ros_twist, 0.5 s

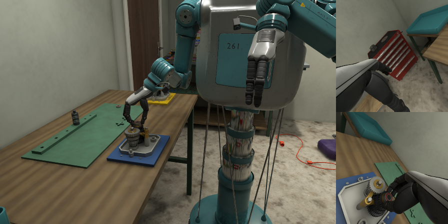R 304 -358 108, 1 -1 -100, 52 -86 2, 23, tips 15 27 125, 24 65 125, 7 65 126. L 468 66 316, 0 0 -100, -100 0 0, 96, tips 15 12 123, 21 -106 124, 4 -106 125. Base. Camera 1014 95 471, -85 -38 -37, -40 91 -2

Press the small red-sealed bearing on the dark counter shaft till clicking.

right_twist: {linear: {x: 0.001, y: -0.002, z: 0.024}, angular: {x: 0.00, y: 0.00, z: -0.02}}
right_gripper: {position: 0.030}
right_thumb: {thumb_x: 0.000, thumb_y: -0.008, thumb_z: 0.000}
right_index: {index_x: 0.000, index_y: 0.005, index_z: 0.000}
right_middle: {middle_x: 0.000, middle_y: 0.007, middle_z: 0.000}
left_twist: {linear: {x: 0.000, y: 0.000, z: 0.000}, angular: {x: 0.00, y: 0.00, z: 0.00}}
left_gripper: {position: 0.096}
left_thumb: {thumb_x: 0.000, thumb_y: 0.000, thumb_z: 0.000}
left_index: {index_x: 0.000, index_y: 0.000, index_z: 0.000}
left_middle: {middle_x: 0.000, middle_y: 0.000, middle_z: 0.000}
cmd_vel: {linear: {x: 0.000, y: 0.000}, angular: {z: 0.000}}
